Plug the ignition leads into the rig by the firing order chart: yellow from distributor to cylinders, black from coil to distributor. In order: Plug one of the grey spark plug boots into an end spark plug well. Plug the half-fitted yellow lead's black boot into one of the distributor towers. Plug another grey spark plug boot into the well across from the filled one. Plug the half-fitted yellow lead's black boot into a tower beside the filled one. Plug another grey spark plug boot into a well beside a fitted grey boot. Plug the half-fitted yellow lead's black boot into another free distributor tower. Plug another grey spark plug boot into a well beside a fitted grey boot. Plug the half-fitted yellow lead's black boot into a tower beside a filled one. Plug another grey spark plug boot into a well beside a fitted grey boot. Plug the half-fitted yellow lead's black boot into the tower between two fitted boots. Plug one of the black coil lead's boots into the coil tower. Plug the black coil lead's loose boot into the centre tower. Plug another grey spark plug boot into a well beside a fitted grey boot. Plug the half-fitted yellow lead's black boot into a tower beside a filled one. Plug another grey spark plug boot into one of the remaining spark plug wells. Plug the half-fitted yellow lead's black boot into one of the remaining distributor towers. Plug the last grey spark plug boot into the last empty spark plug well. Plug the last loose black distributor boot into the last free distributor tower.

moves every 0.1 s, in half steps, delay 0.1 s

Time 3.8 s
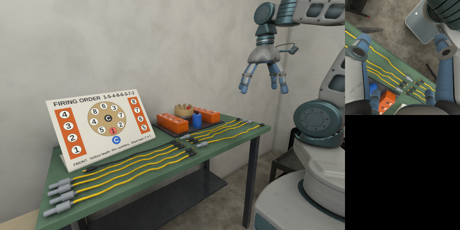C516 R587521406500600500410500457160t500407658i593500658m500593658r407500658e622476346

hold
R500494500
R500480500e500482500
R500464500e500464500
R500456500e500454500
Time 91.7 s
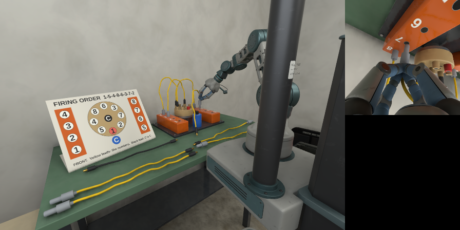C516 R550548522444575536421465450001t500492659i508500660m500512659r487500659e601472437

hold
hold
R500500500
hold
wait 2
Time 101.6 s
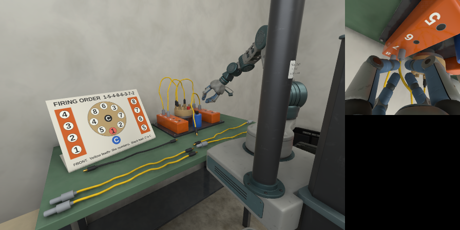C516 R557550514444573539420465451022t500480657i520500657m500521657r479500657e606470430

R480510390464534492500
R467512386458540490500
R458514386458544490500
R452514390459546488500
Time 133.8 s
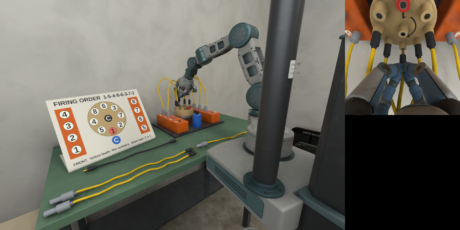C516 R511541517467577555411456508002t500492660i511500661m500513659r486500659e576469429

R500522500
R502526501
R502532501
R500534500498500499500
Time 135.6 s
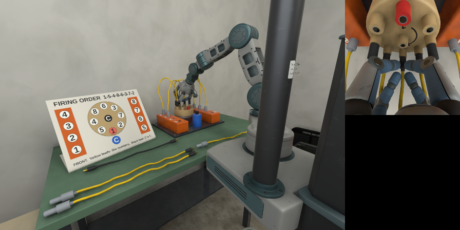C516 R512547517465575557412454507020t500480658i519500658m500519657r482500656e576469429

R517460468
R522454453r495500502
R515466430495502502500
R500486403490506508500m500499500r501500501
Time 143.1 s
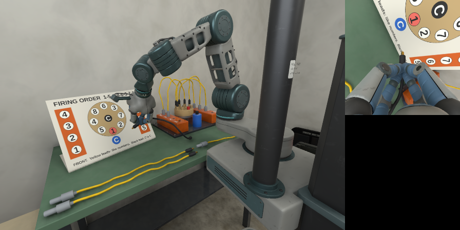C516 R462549412477580555549461578000t500493658i508500660m500512658r488500658e534469392

R599478581520510443500
R602482584512500444500
R604484585507490446500e515484520
R608484587502478448500
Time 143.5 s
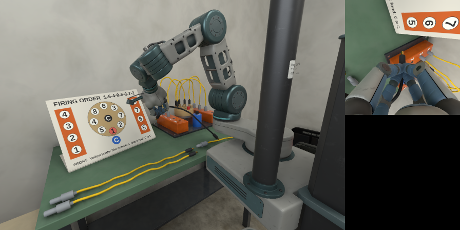C516 R480545426509574566537436567000t500493658i508500660m500512658r488500658e529469391

R608488587498468451500
R609490589494462455500
R609492589491458458500
R605496588489456462500
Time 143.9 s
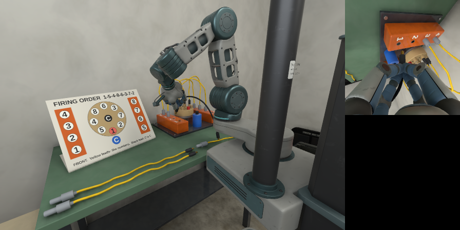C516 R506542447521568570495429571000t500493658i508500660m500512658r488500658e543464400

R603498587487458466500
R592502582489468475500e610500539
R575504572492478483500
R555508558495488491500
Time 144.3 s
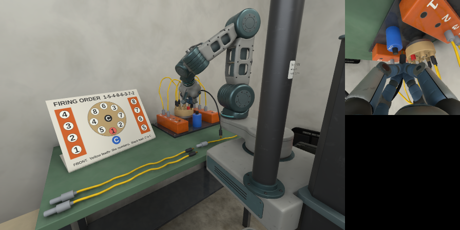C516 R525541463518569570461440569000t500493658i508500660m500512658r488500658e568463410

R534508542497494497500
R517504521
R507500508
hold
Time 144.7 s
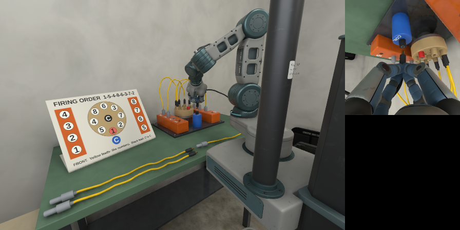C516 R535543475516570569451445568000t500493658i508500660m500512658r488500658e577463412

hold
hold
R503500499
hold
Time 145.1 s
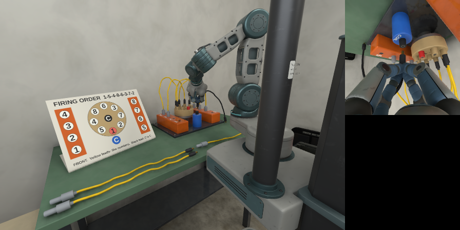C516 R535543475516570569452444568000t500493658i508500660m500512658r488500658e577463412

R500500500
hold
hold
hold
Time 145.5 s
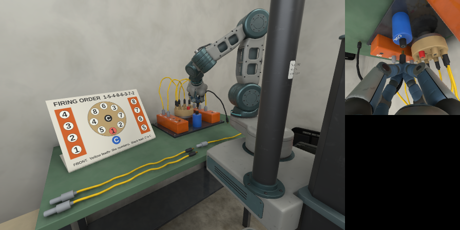C516 R535543475516570569452444568000t500493658i508500660m500512658r488500658e577463412

hold
hold
hold
hold
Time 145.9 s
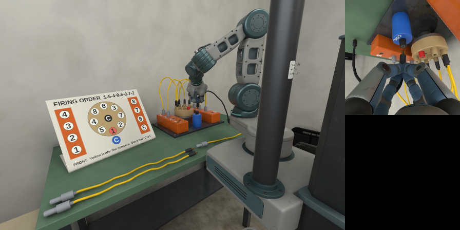C516 R535543475516570569452444568000t500493658i508500660m500512658r488500658e577463412

hold
hold
hold
hold
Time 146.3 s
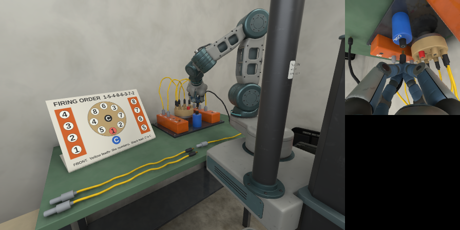C516 R535543475516570569452444568000t500493658i508500660m500512658r488500658e577463412

hold
hold
hold
hold
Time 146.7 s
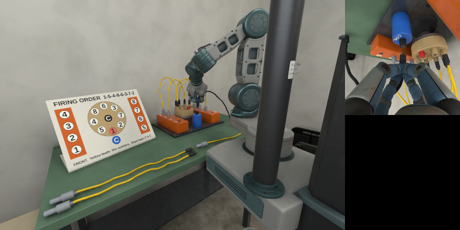C516 R535543475516570569452444568000t500493658i508500660m500512658r488500658e577463412

hold
hold
hold
hold
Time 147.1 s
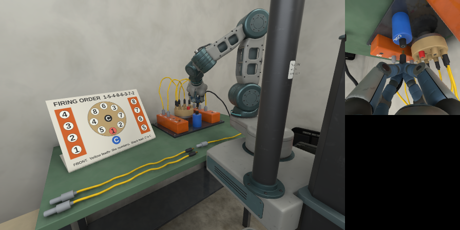C516 R535543475516570569452444568000t500493658i508500660m500512658r488500658e577463412

hold
hold
R498500504495500496500
R495502506491500491500
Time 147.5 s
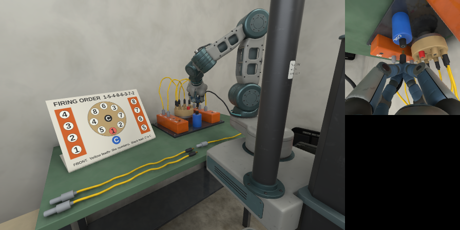C516 R535543475516570569452444568000t500493658i508500660m500512658r488500658e577463412

R494502508487500490500
R493504506486500492500
R495502506488500492500
R495502506490500493500
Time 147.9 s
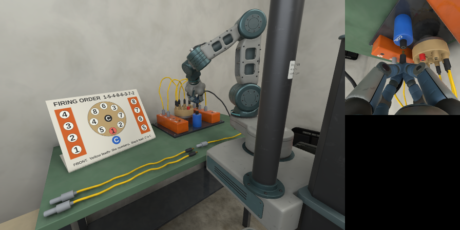C516 R534544476520575563449453572000t500493658i509500660m500512658r488500658e573463412

R496502505494500495500
hold
hold
hold
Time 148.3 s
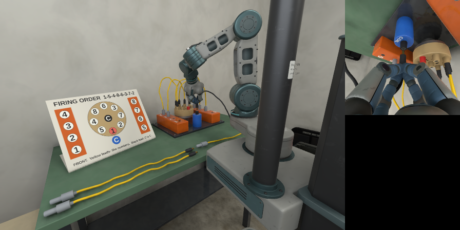C516 R533544477523577559447459574000t500493658i509500660m500512658r488500658e570463413

hold
hold
hold
hold
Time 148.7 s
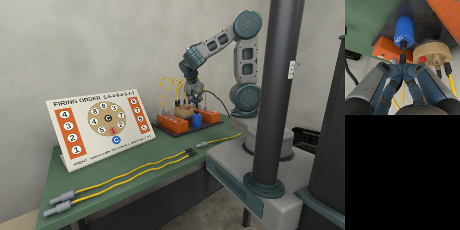C516 R533544477523577560447459574000t500493658i509500660m500512658r488500658e570463413

hold
hold
hold
hold
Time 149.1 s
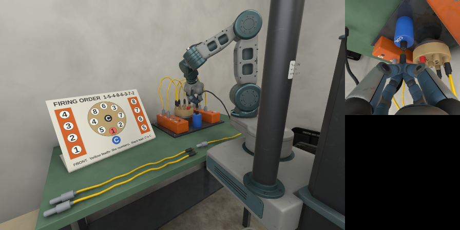C516 R534544477523577560447458574000t500493658i509500660m500512658r488500658e570463413

hold
hold
hold
hold
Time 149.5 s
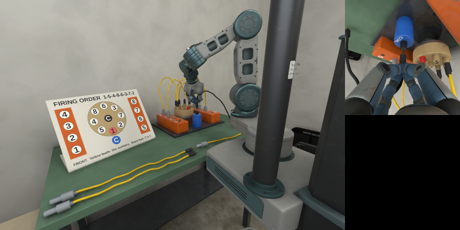C516 R534544477523577560447458574000t500493658i509500660m500512658r488500658e570463413

hold
hold
hold
hold
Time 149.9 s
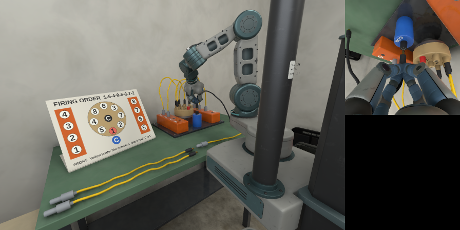C516 R534544477523577560447458574000t500493658i509500660m500512658r488500658e570463413

hold
hold
hold
hold
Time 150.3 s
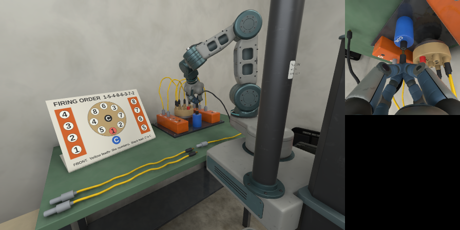C516 R534544477523577560447458574000t500493658i509500660m500512658r488500658e570463413

hold
hold
R500510500
R500518500
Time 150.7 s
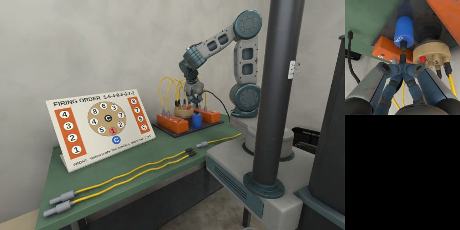C516 R534544477523577560447458574000t500493658i509500660m500512658r488500658e570463413

R501522498
R501520498
R501522498
R498526499
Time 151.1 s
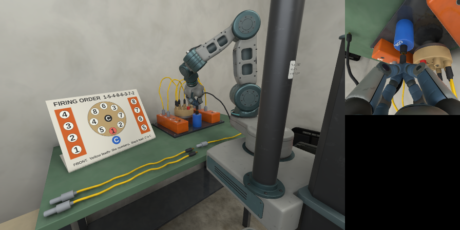C516 R534548477523577560447458574000t500493658i509500660m500512658r488500658e569464413

R499528497
R499532497
R500526500
Rt500533474i450500453m500453459r545500460
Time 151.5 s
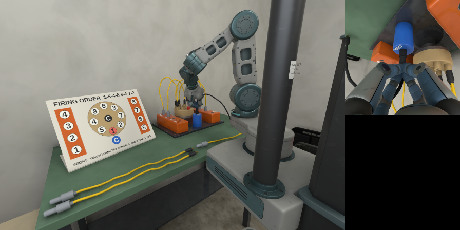C516 R533551476523576561448457573000t500493658i509500660m500511658r489500658e567464413

Rt500530478i454500460m500457465r541500466
Rt500527481i458500466m500461470r537500471
Rt500524484i462500472m500466476r533500477
Rt500520488i467500478m500470481r528500482
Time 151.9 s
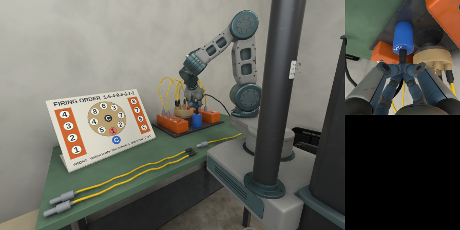C516 R533551476523575562448456573000t500493658i509500660m500511658r489500658e567464413

Rt500517491i472500483m500476486r523500487
Rt500513493i478500487m500481490r517500491
Rt500509495i484500492m500487494r511500495
Rt500509495i484500492m500487494r511500495
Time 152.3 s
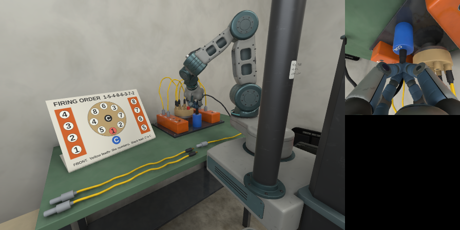C516 R533551476523575562448456573001t500492659i509500661m500512659r489500658e566464413

Ri484500492
hold
hold
hold
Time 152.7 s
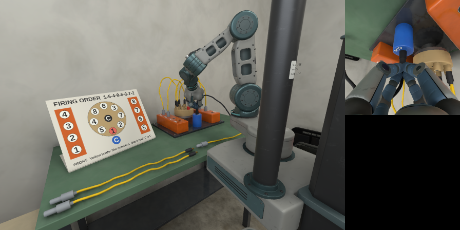C516 R533551476523576561447457573003t500491659i510500661m500514660r487500659e566464413

hold
hold
hold
hold
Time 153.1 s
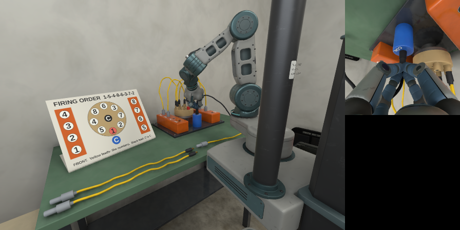C516 R533551476523576561447457573003t500491659i510500661m500514660r487500659e566464413

hold
hold
hold
hold
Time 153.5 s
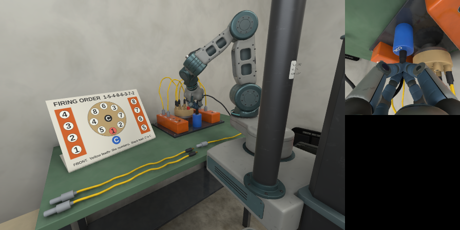C516 R533551476523576561447457573003t500491659i510500661m500514660r487500659e566464413

hold
hold
hold
hold
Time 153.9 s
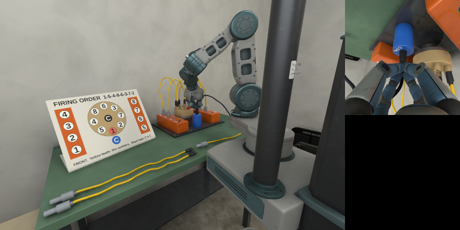C516 R533551476523576561447457573003t500491659i510500661m500514660r487500659e566464413

hold
hold
hold
hold
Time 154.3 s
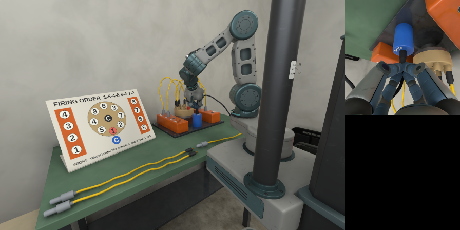C516 R533551476523576561447457573003t500491659i510500661m500514660r487500659e566464413

hold
hold
hold
hold
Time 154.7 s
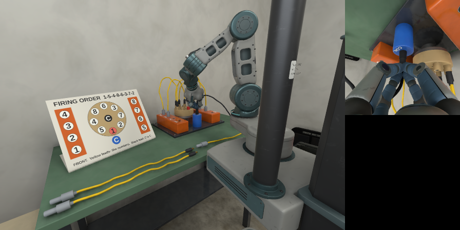C516 R533551476523576561447457573003t500491659i510500661m500514660r487500659e566464413

hold
hold
hold
hold
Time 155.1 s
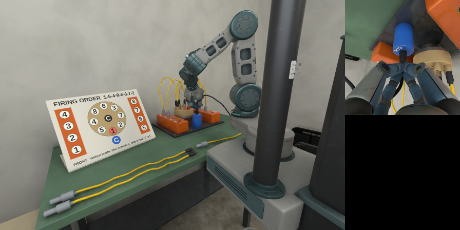C516 R533551476523576561447457573003t500491659i510500661m500514660r487500659e566464413

hold
hold
hold
hold
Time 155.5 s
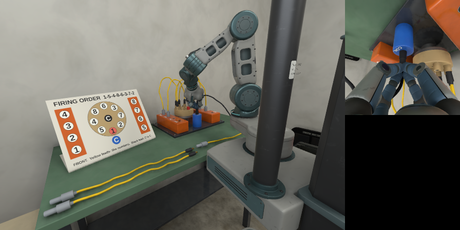C516 R533551476523576561447457573003t500491659i510500661m500514660r487500659e566464413

hold
hold
hold
hold
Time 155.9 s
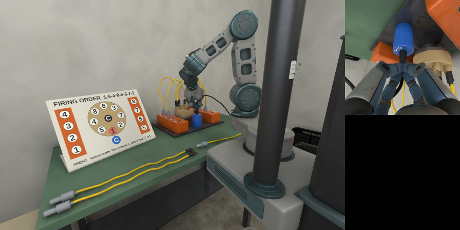C516 R533551476523576561447457573003t500491659i510500661m500514660r487500659e566464413

hold
hold
hold
hold
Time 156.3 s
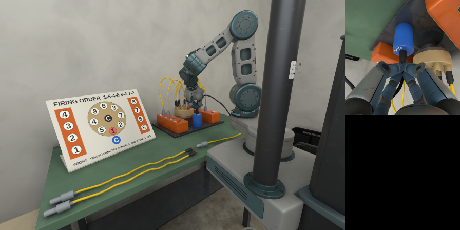C516 R533551476523576561447457573003t500491659i510500661m500514660r487500659e566464413

hold
hold
hold
hold
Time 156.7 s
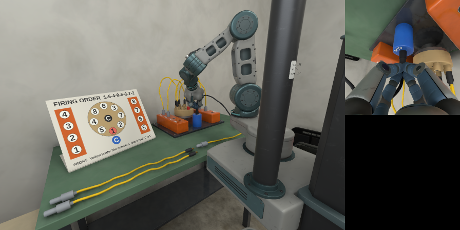C516 R533551476523576561447457573003t500491659i510500661m500514660r487500659e566464413

hold
hold
hold
hold
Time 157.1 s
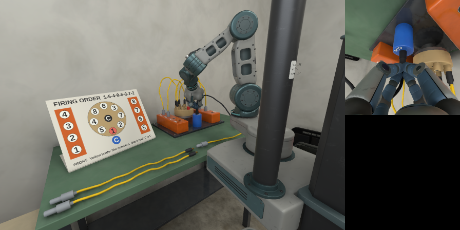C516 R533551476523576561447457573003t500491659i510500661m500514660r487500659e566464413

hold
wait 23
R501506503497500501500i484500492r512500494
R501498503500500500500t500504497i491500494m500491495r507500496
R503498503500500500500t500494498i503500496m500500497r499500498
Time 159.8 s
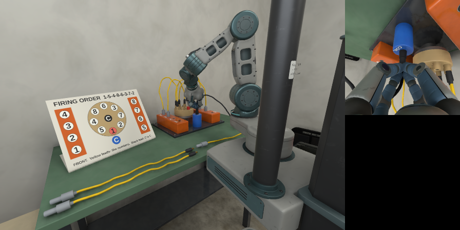C516 R533551476523575562448456573003t500491659i510500661m500514660r487500659e567464413

Rt500489499i510500497m500506498r493500499
R501502503t500490499m500507498r493500499
R500498500t500493500r493500499
R494484489r493500500
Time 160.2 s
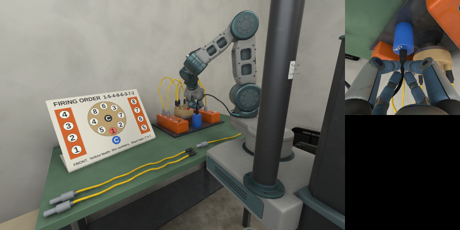C516 R533551476523576561447457573019t500481658i518500658m500519658r483500657e567464413

R490468473m500501500
R489458462
R496460456498498499500r501500500
R522478457488488492500
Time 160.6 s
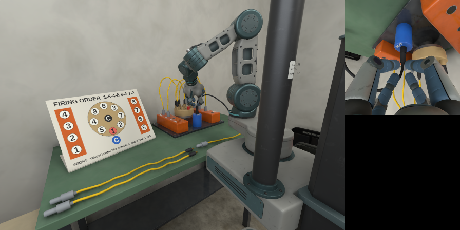C516 R532544470523576561447456573022t500480658i520500658m500521657r477500657e569463412

R551496462476474485500
R571504469467464481500
R576504473464456479500
R574502479461452480500
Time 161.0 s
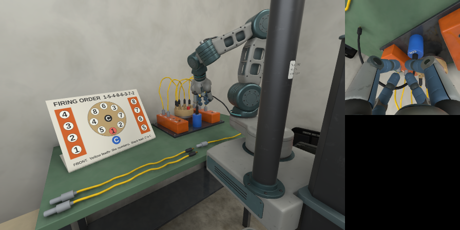C516 R542543462519583552429475566022t500480658i520500658m500521657r479500657e584464412

R572500482462450482500
R569498488462448487500
R569498490464448488500
R567500493465446490500
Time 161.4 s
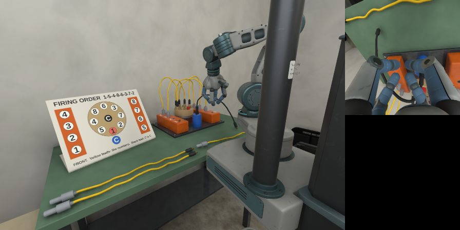C516 R557543458513593533408499539022t500480658i520500658m500521657r479500657e604467407

R563500496465446495500
R563500498466446498500e511488452
R558500498467444500500
R553502500472450503500
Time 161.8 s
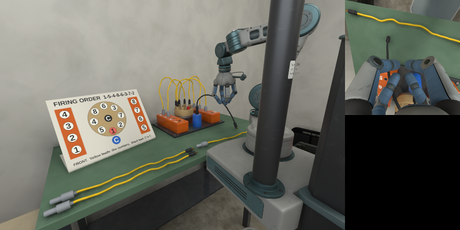C516 R570543457508599513400508499022t500480658i520500658m500521657r479500657e610466396

R545502503478456505500
R543504502483468503500
R540506503490480502500
R523504502495490502500
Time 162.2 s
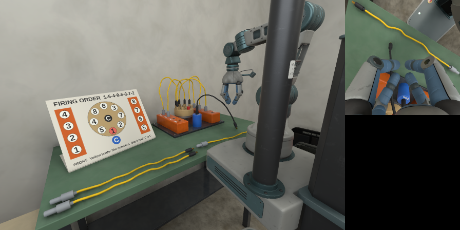C516 R580543457504600500405503470022t500480658i520500658m500521657r479500657e609464393

hold
R500500500
R500500500
hold
R507510503503498503500t500498500i503500500m500501500r499500501
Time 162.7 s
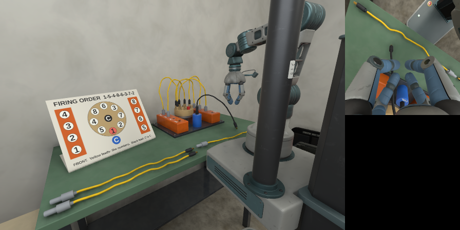C516 R582544457503600498406502467022t500480658i520500658m500521657r479500657e608464393

R519526511506492511500
R535546516508484521500
R547560522511480529500m500501500
R548570524514478531500
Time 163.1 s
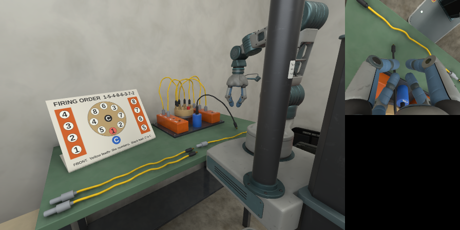C516 R586549459495600501408496462025t500478658i522500658m500522657r478500658e609464392

R544572524514478531500
R527568519512484523500
R505562513506492511500
R488554508
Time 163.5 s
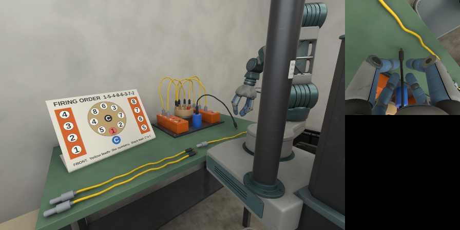C516 R593564464474596507417482448025t500478658i523500658m500522657r478500658e613463399

R482548505
R488534503t500505500i494500500m500495500r506500500
R493516501
Rt500505500i494500500m500495500r506500500
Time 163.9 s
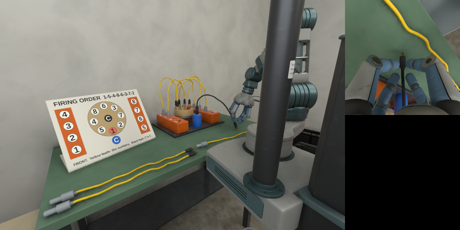C516 R591574465473596508418481447024t500478658i522500658m500522657r478500658e612464406

R500500500t500506500i493500499m500495500r506500499
Rt500505500i494500499m500495500r506500499
Rt500506500i494500500m500495500r507500500
Rt500506500i495500500m500496500r507500499
